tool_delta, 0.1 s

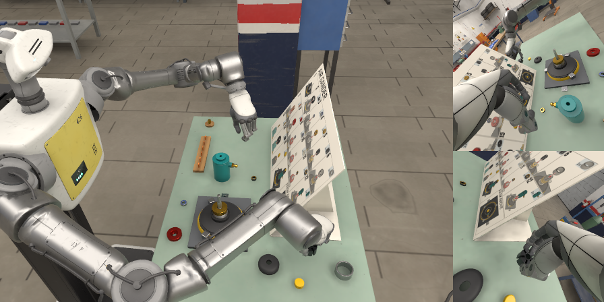R 190 831 544, 0 100 0, 67 0 74, 31, tips 15 27 134, 25 74 135, 7 75 135, -11 46 60. L 18 737 911, 0 100 0, -42 0 91, 14, tips 16 -29 122, 18 -72 124, 7 -47 80, -11 -43 72. Base. Camera 910, -3 66 75, 100 4 0

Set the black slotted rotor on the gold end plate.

R526480464500500511485t501512497i499494499m500494498r500501500 L500500500500500500499t500500500i500500500m500500500r500500500 B500500500
